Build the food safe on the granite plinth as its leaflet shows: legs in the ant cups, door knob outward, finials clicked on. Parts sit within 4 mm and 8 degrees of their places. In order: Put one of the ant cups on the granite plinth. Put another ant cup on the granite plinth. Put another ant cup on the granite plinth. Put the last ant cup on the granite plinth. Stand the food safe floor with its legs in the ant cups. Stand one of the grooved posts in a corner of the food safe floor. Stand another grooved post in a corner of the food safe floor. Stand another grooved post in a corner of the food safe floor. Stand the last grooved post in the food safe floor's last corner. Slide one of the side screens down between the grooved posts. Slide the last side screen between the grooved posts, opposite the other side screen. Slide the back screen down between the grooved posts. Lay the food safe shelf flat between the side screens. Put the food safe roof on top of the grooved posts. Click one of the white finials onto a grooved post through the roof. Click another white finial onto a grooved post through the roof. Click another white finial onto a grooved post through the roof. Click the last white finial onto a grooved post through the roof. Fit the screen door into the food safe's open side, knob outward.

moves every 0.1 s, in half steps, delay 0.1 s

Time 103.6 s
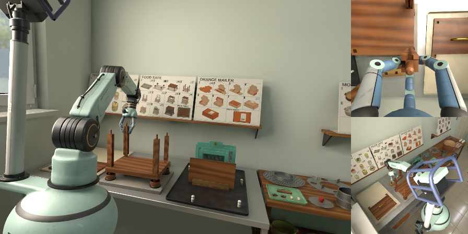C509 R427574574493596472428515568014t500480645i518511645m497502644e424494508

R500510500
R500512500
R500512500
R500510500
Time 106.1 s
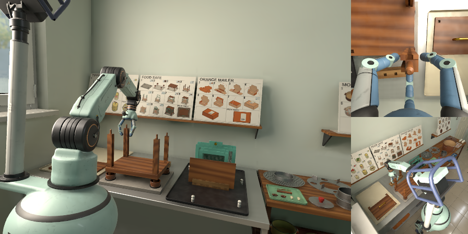C509 R427577574493596472428515568052t500466647i530517647m471517646e424494509

R500498500t500499500m499501500
R500478500
R500454500i501500500
R500432500500498500500m499500500
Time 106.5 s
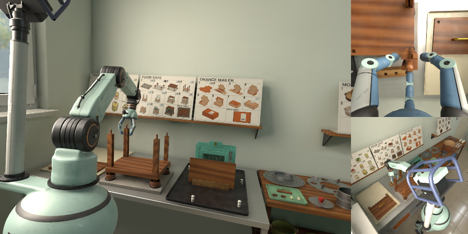C509 R427572574493596472428515568053t500465647i530517647m470518646e424493508

R502418502t500504500i497498500m503498500
R528422507506486502500t500504499i495498499m504497499
R561436513514468505500t500503500i498499500m501499500
R591454520520456507500t500505499i494497499m505497499
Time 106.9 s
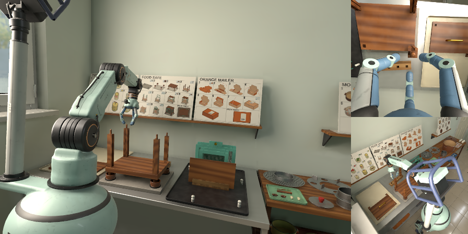C509 R433556576495597477420510559047t500469646i527516646m473516646e426490505

R607470525522448507500t500501500i500500501m500500501
R613484527522442503500
R611496527524442501500t500498500i502501500
R609512525524442499500
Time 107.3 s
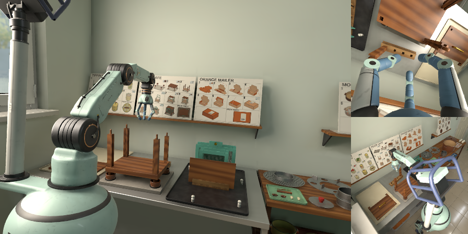C509 R458551582497600492402499522045t500470646i526515647m473515647e436491504

R609530523524440497500
R603550523522442493500
R591564520520444491500
R567568517516456493500
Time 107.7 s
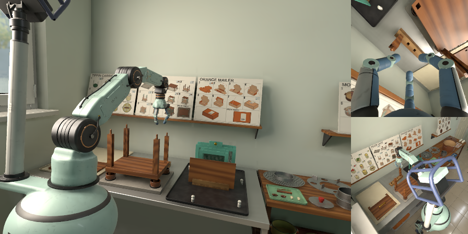C509 R480561588501600508403503478046t500469646i527515646m473516647e445495503

R543564514512474495500
R524558511508486494500
R510546506504494496500
R502526504
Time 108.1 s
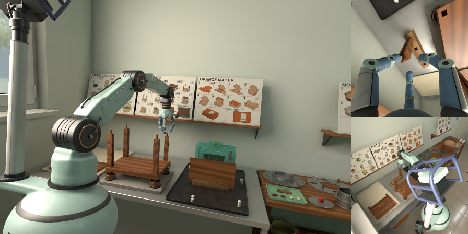C509 R486573590502599514407507465046t500469646i527515646m473516647e449498504

hold
R500502500500500500500
R500500500
hold
R500514502
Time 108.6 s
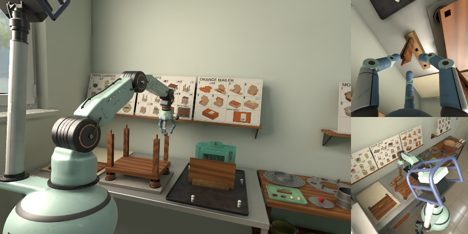C509 R487574591503599514407507465046t500469646i527515646m473516647e449498505

R500532504500498500500
R500542506
R502542508500498500500
R502540506
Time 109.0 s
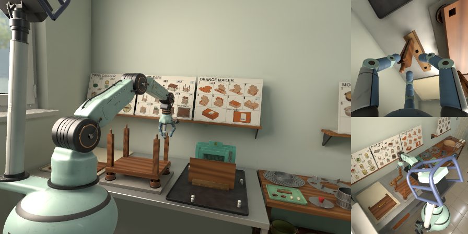C509 R487582592502599513407507463046t500469646i527515646m473516647e450502507

R502538504
R500532504
R500530504t500503500i498499500m504498499
R500518502t500504500i496498500m505497499
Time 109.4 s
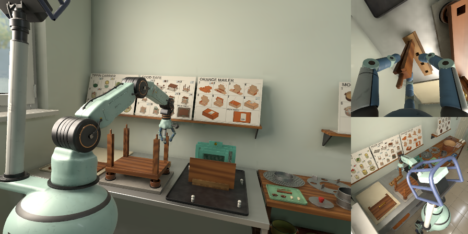C509 R487590593502599514407507463045t500469646i527515646m474515647e450506508

R500506500t500504500m505497500
Rt500504500i496498500m504498500
Rt500504500i496498500m503498500
Rt500504500i496498500m504498500
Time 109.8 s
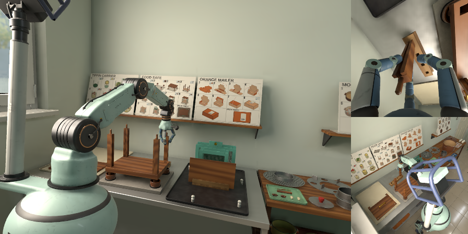C509 R487591593502599514407507463034t500475646i522513646m479512646e450506508

Rt500504500i496498500m504498500
Rt500504500i496498500m504498500
Rt500499500i496498500m499500500
Ri496498500
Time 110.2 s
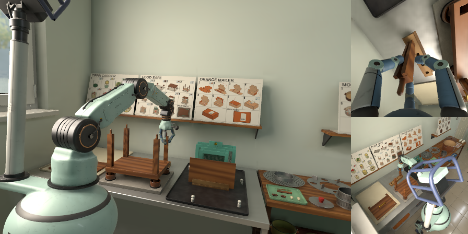C509 R487590593502599514407507463028t500477647i518511646m481512647e450506508

Ri496498500
Ri496497500
Ri496497500
Ri496497500
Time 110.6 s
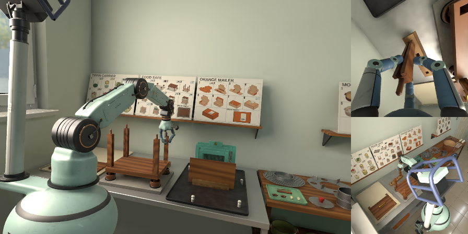C509 R487591593502599514407507463026t500475647i513508646m480512647e450506508

Ri496498500
Ri496498500
Ri496498500
Ri496497500
